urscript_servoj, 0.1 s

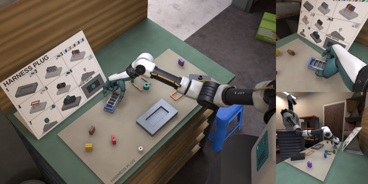R joints 34 25 67 50 -62 9, 626 -336 61, 11 56 -82, 98 -19 0, 37, tips 15 11 125, 15 82 125, 6 44 75, -10 40 66, -22 39 60. Torso joints 398. Base. Camera 356 480 1247, 11 -59 -80, -98 -20 1
servoj([0.5977, 0.4287, 1.1732, 0.8770, -1.0905, 0.1647])
rq_move(158)
set_thumb([0.015, 0.011, 0.125])
set_index([0.015, 0.082, 0.125])
set_middle([0.006, 0.044, 0.075])
set_ring([-0.010, 0.040, 0.066])
set_little([-0.022, 0.039, 0.060])
set_torso([0.398])
set_base([0.000, 0.000, 0.0000])

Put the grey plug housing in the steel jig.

servoj([0.5969, 0.4210, 1.1446, 0.8803, -1.0694, 0.1415])
set_index([0.015, 0.083, 0.126])
set_ring([-0.010, 0.040, 0.065])
set_little([-0.021, 0.039, 0.059])
set_base([0.000, 0.000, 0.0001])
